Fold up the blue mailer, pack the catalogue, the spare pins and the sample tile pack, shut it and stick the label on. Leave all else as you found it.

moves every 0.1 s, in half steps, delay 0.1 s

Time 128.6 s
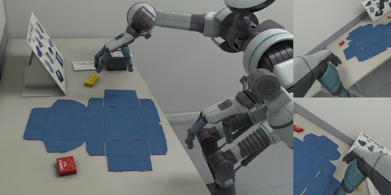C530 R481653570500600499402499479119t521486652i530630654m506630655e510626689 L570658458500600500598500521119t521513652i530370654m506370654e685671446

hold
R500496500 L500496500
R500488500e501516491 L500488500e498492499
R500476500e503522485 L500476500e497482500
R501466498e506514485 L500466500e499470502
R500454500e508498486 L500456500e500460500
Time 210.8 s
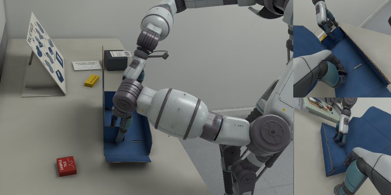C530 R501677557494599509445505416050t522509653i522606654m508554591e547599681 L494688489491598483519485403019t521447651i531430651m506386648e606639444

R491546522531506495500e474490461
R491546524521506492500
R490544526m500501503
R490532526m499501504
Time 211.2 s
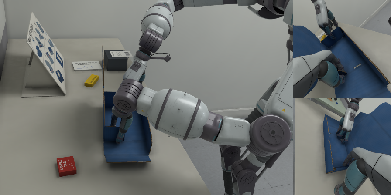C530 R501677557491597522445513418050t521509653i521606655m509554592e543596677 L494688489490598483520485403019t521447651i531430651m506386648e606639444

R490520526507506490500
R489508524505506489500
R488500519m500499501
R487500515 L498536493
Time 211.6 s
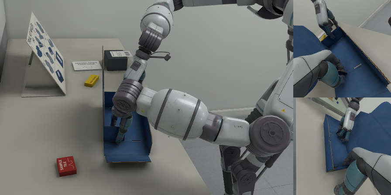C530 R501676558494597522446516418053t521509653i523611655m508555596e543595678 L494689489491598483519485403019t521447651i531430651m506386648e606639444

Ri497487500m500499499
R493514510i497485499m500500498
R493524508i497484499m500500498
R495534509i498483499m500500498
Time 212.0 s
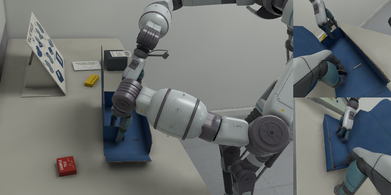C530 R500676559496597523445517418053t521509653i522612654m508554594e543595677 L494688489491598483519485403019t521447651i531429651m506386648e605639444

R497542511i498483500
R496542513 L500538492
L500540492
Ri499487499
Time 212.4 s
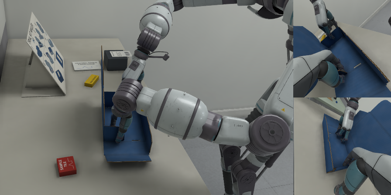C530 R500677558493597521445514418050t521509653i520606654m509554591e544596677 L494688489490598483520485403019t521447651i531429651m505385648e606639444

Rm500501502 L499540491
Ri500489499m500501503
Ri500491500
Ri500492500m500501503
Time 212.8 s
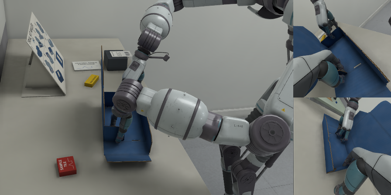C530 R500677558493597521445514418049t522509653i520603654m509554592e544597678 L494688489491598483520485403019t521447651i531429651m505385648e606639444

R497528518
R497516518i501493500
R495506517m500501502
R493498517i501491500e497482503 Lm501498502
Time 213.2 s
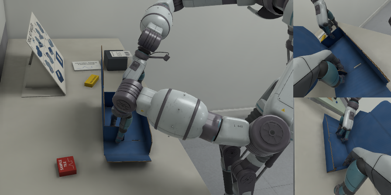C530 R501676559494597522445515418051t522509653i520606654m509555594e544596678 L494688489491598483520485403019t521447651i531430651m505385648e606639444

R493498515m500500499 L500538492m502499502
L500536492
R493510508 L500536492m502501503
R493520508i499486500m500499499 Lm503503503
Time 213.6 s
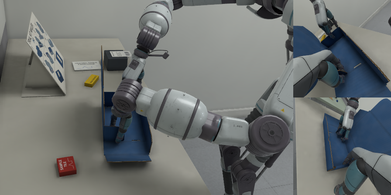C530 R500676560496597524445518418053t521509653i522610654m509555594e543595678 L494688489491598483520485403020t521447651i531429651m506385648e606639444

R495528509i499485500 Lm503505503
R495536509
R497538510i498486500 L500538494
R498538512 L500540494
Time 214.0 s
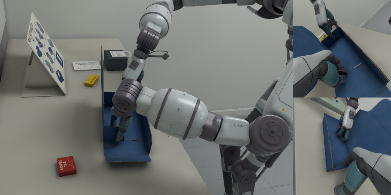C530 R500676559495597522445516418050t521509653i522607655m509554593e544595678 L494688489491598483520485403020t521447651i531429651m506385648e606639444

hold
L500540492
Rm499501501
R498520508499504491500
